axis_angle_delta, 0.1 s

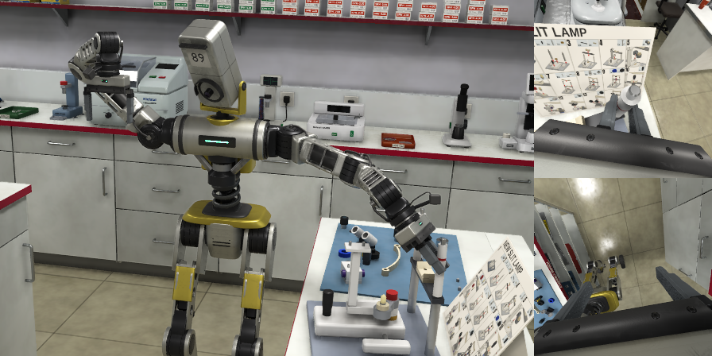R 299 -271 482, 0 0 -100, 0 -100 0, 110. L 586 648 251, 26 67 -70, 93 -36 0, 20. Base. Camera 2011 453 846, -95 -15 -28, -16 99 4

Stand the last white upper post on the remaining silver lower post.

right position: 0.2 0.2 0.0; rotation: -0.78 0.63 -0.01 0.2
left position: 0.0 0.0 -0.6; rotation: -0.72 0.69 0.05 0.8; gripper: 0.0
base: 0.0 0.0 0.0
